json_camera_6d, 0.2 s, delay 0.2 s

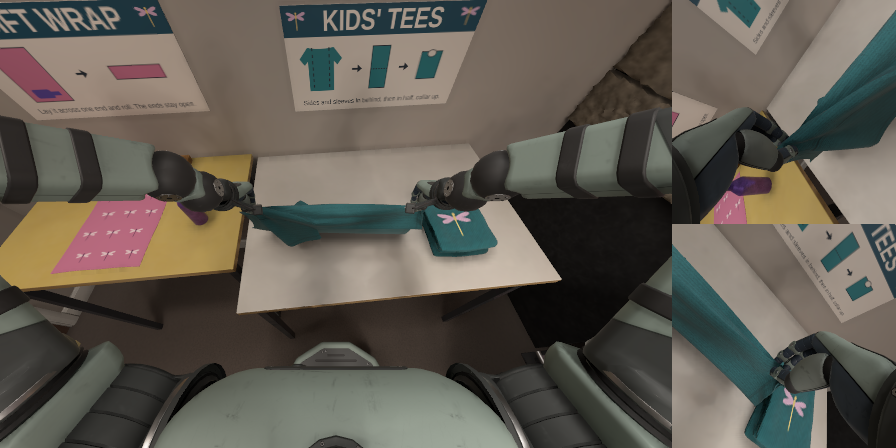R 212 -42 586, -1 55 84, 1 -84 55, 0, tips 15 37 102, 20 50 105, 3 48 104, -10 45 102. L -220 -37 585, 0 56 83, 0 83 -56, 0, tips 13 -35 102, 14 -49 105, 3 -47 104, -10 -43 102. Base. Head 0 56. Camera 678, 0 -56 -83
{"right": {"position": [0.212, -0.042, 0.586], "rotation": [-1.000, -0.009, -0.003, 0.006, -0.838, 0.546], "gripper": 0.000, "thumb": [0.015, 0.037, 0.102], "index": [0.020, 0.050, 0.105], "middle": [0.003, 0.048, 0.104], "ring": [-0.010, 0.045, 0.102]}, "left": {"position": [-0.220, -0.037, 0.585], "rotation": [1.000, 0.005, -0.001, -0.005, 0.829, -0.560], "gripper": 0.000, "thumb": [0.013, -0.035, 0.102], "index": [0.014, -0.049, 0.105], "middle": [0.003, -0.047, 0.104], "ring": [-0.010, -0.043, 0.102]}, "base": [0.000, 0.000, 0.000], "head": [0.000, 0.979]}

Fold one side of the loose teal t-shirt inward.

{"right": {"position": [0.212, -0.044, 0.573], "rotation": [-1.000, -0.009, -0.002, 0.006, -0.837, 0.546], "gripper": 0.000, "thumb": [0.017, 0.059, 0.090], "index": [0.017, 0.033, 0.098], "middle": [0.003, 0.041, 0.101], "ring": [-0.010, 0.045, 0.102]}, "left": {"position": [-0.220, -0.040, 0.572], "rotation": [1.000, 0.009, 0.006, -0.004, 0.828, -0.561], "gripper": 0.000, "thumb": [0.016, -0.058, 0.090], "index": [0.017, -0.031, 0.097], "middle": [0.004, -0.040, 0.101], "ring": [-0.010, -0.043, 0.102]}, "base": [0.000, 0.000, 0.000], "head": [0.001, 0.978]}
